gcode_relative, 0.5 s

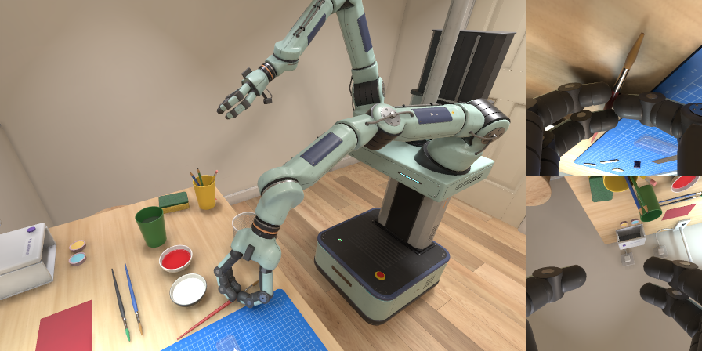R 757 -201 306, 85 0 -53, 15 96 24, 57, tips 0 -40 166, 15 39 167, -15 39 167. L 927 225 9, 45 7 -89, -47 87 -17, 0, tips 0 11 159, 15 -12 159, -15 -7 160. Camera 1072 601 582, -43 -74 -52, -87 50 0

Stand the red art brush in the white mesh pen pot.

T1 G91 G1 X0.1 Y0.5 Z0.0 A0.0 B0.0 C0.0 S57.4
T2 G91 G1 X0.0 Y1.3 Z31.1 A0.0 B-0.3 C-0.4 S0.3
T2 M100 (thumb) 0.0 -1.6 0.0
T2 M100 (index) 0.0 2.8 -0.9
T2 M100 (middle) 0.0 1.9 -0.4
